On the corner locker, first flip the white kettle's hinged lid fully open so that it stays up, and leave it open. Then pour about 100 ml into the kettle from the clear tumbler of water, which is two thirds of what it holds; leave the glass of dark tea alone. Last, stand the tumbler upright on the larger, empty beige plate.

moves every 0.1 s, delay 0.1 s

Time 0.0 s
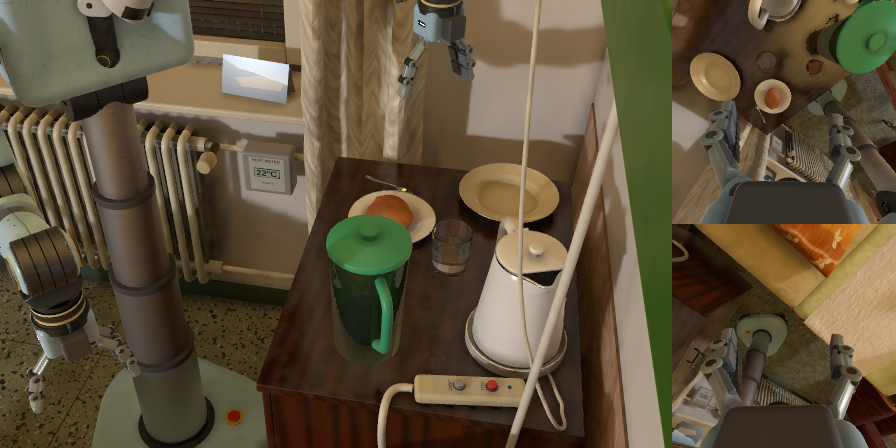C539 R415708418501600500416501446104e373676481 L541662536500600500416499446104e521560600

hold
L500499500
L503499500499500499500
L507498500498501499500
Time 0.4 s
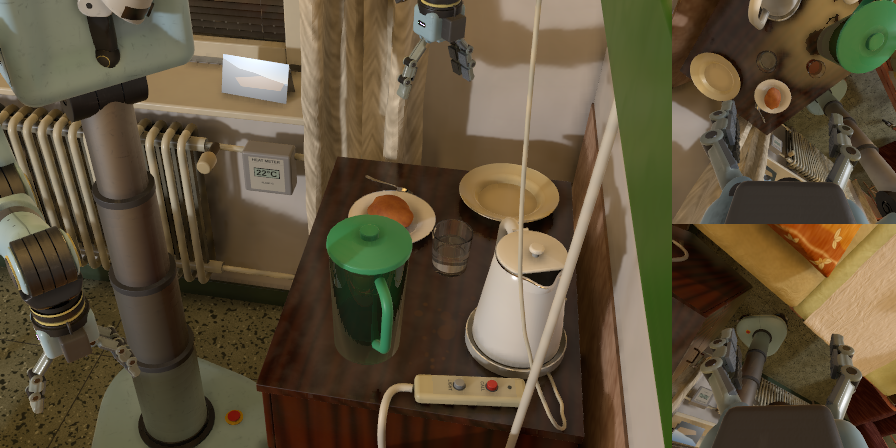C539 R415708418501600500416500446104e373676481 L541662536499600500416499446104e521560600

L512497501496501498500
L518496501494501497500
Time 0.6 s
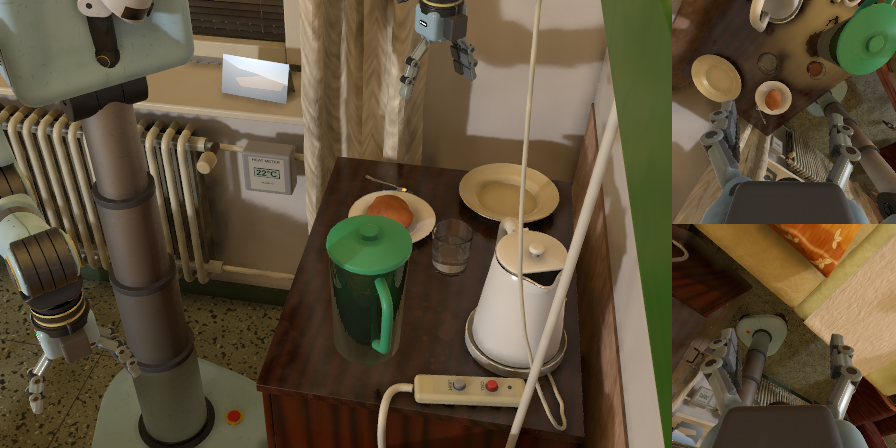C539 R415708418501600500416501446104e374676481 L542662536500600498415499447104e521561601

L522496502493501496500
L526496502492501495500
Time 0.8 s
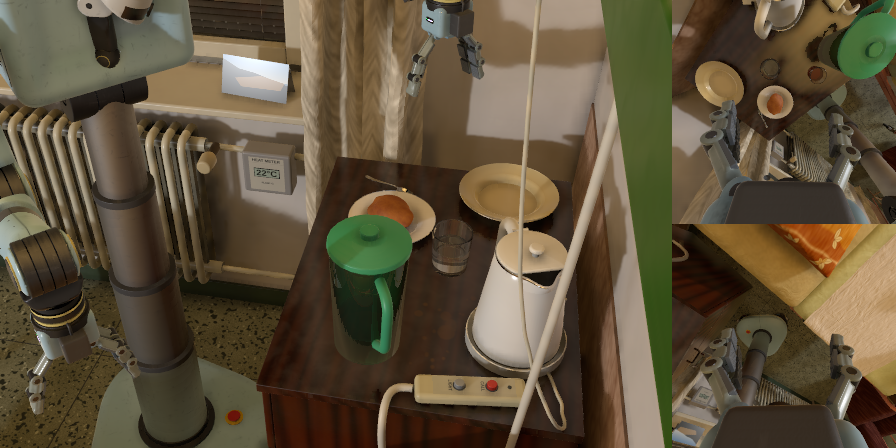C539 R415708418501600500416501446104e374676481 L547661536503600493415498447104e523567608

L529496502492501494500
L531498503491501494500
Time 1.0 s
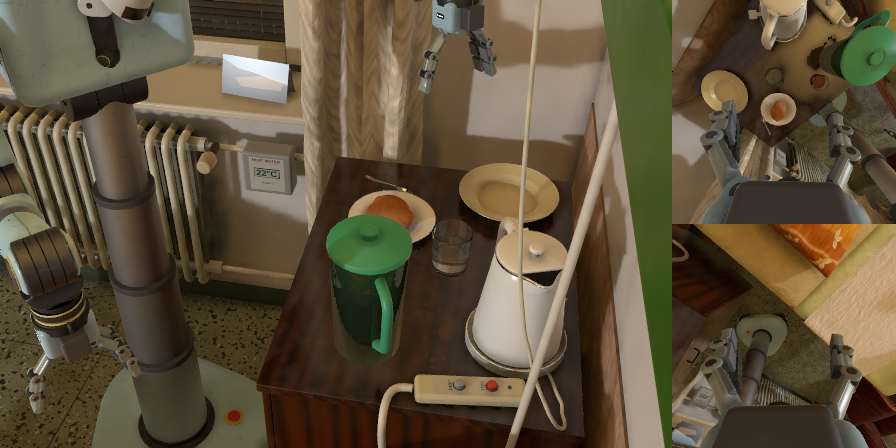C539 R415708418501600500416501446104e374676481 L553660537506599486414498448104e524573614

L534500504491501493500
L535503504490500493500
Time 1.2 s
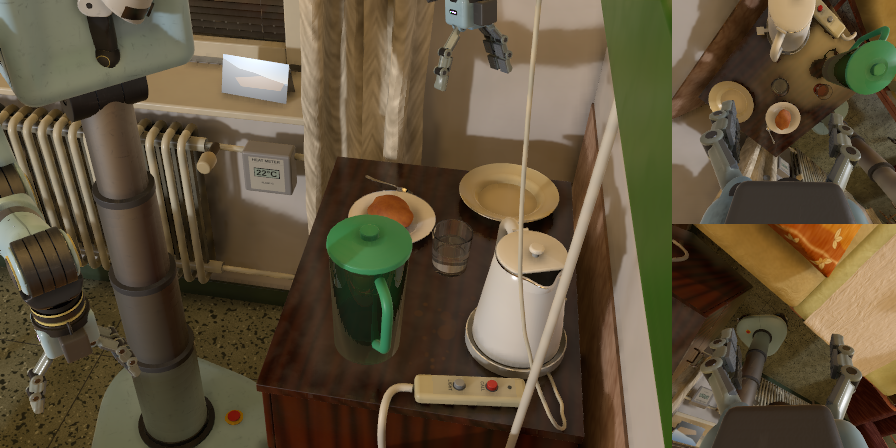C539 R415708418501600500416501446104e374676481 L558659537509598481414499449104e524577617

L534506503490500492500
L533510502491499492500
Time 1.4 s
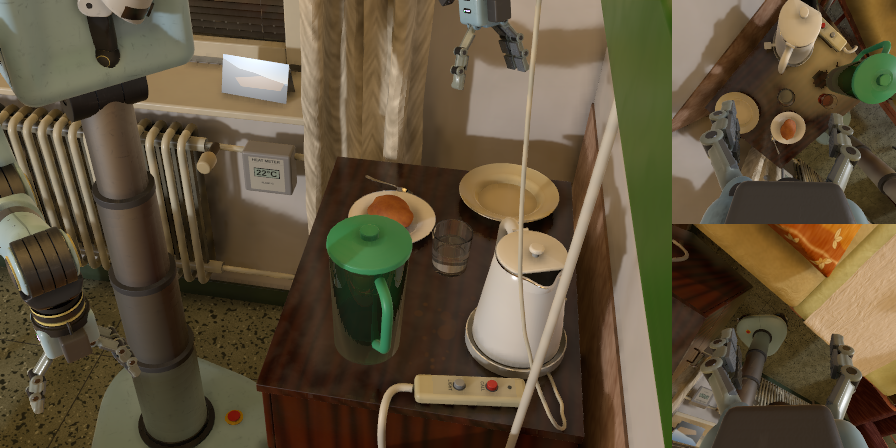C539 R415708418501600500416501446104e374676481 L566660538514596474414499449104e525587623

L531514500492499493500e498559510
Re500500500 L528518496492499493500e497564502
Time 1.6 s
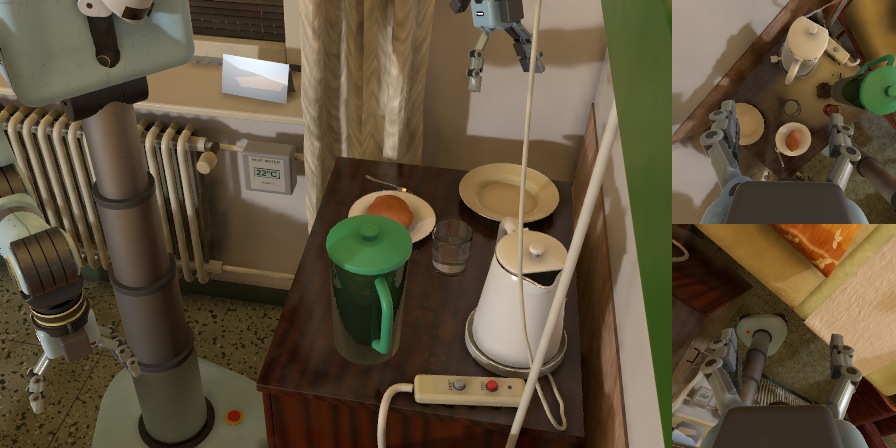C539 R415708418501600500416501446104e374676481 L573662538519593467414500449104e525599626

L524523491492498494500
L520525487493498495500
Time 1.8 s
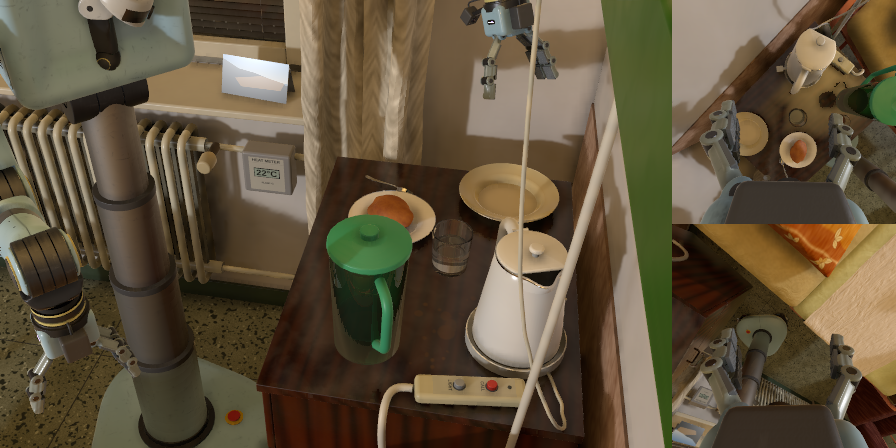C539 R415708418500600500416501446104e374677481 L579666537523590462414501449104e525613627

R499501501 L515529482495499496500
L510528476496499496500
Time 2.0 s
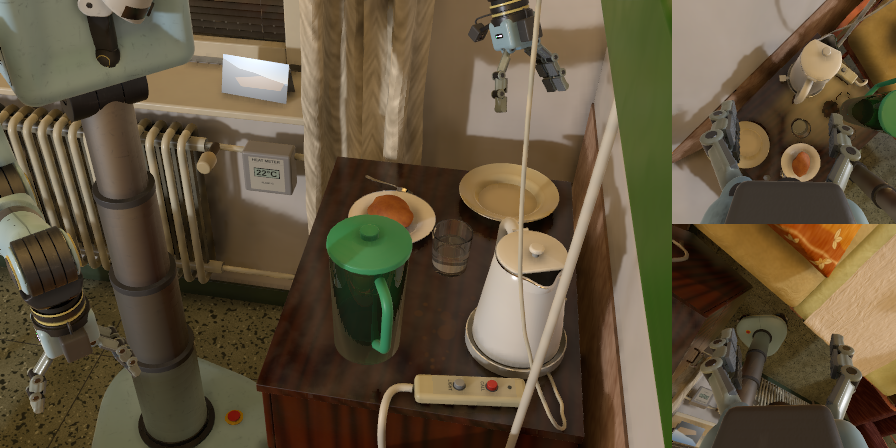C539 R415708418501600500416501446104e374676481 L584671535526587458415500448104e523626625

L504528471496499497500
L499527467497500498500
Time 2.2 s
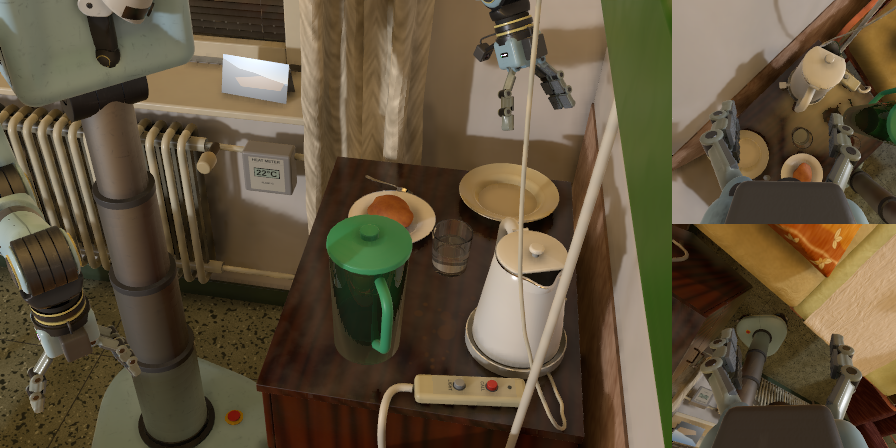C539 R415708418501600500416500446104e373676481 L586677530529585455415501448104e522639618

L495524464498501498500
L492521462498502499500
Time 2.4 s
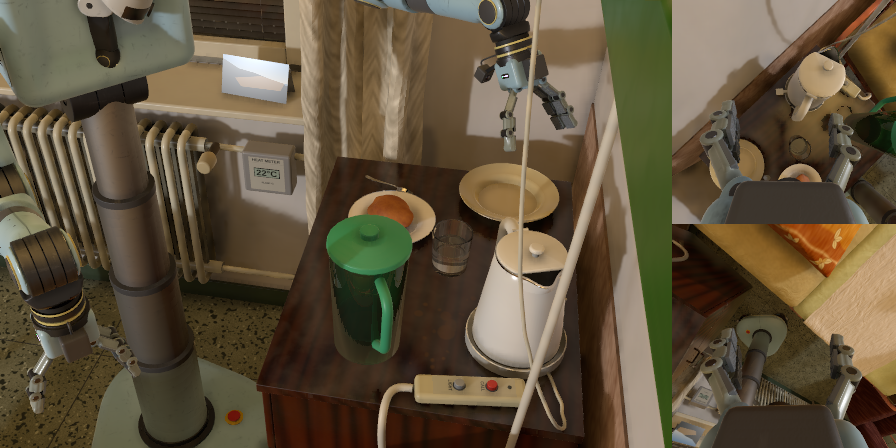C539 R415708418501600500416500446104e374676481 L586683523529583453415500448104e519648611

L489517461
L488514463499502500500
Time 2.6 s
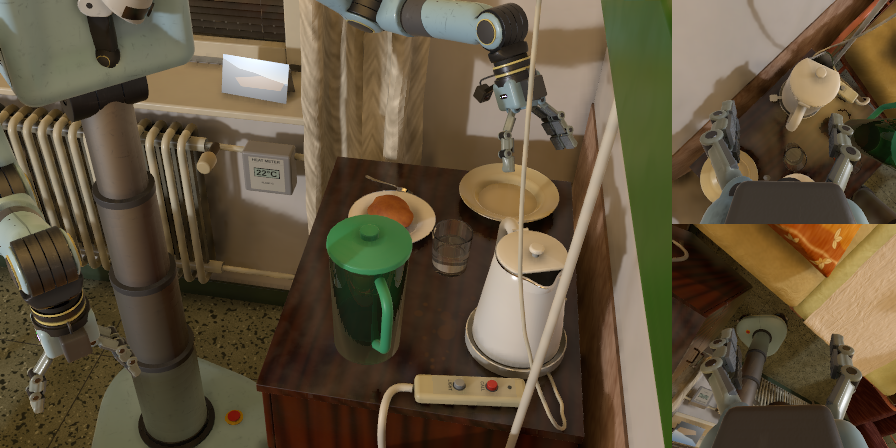C539 R415708418500600500416500446104e374676481 L584689513529582451414500449104e516658598

L487511466500503500500
L488507471
